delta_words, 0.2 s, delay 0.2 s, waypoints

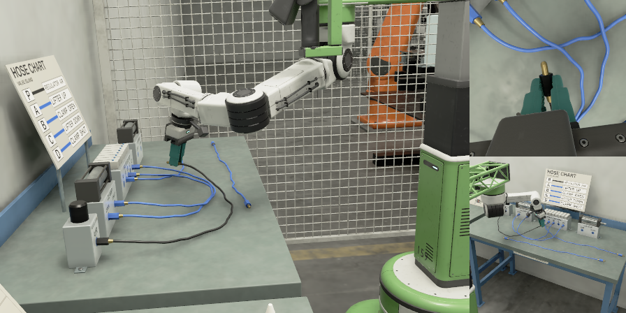R -205 412 1456, -23 96 12, 44 -1 90, 14. Base. Camera 503, -1 27 96, 100 4 0

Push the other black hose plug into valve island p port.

R left 50 near 50 ccw 18 close 14 B500500500
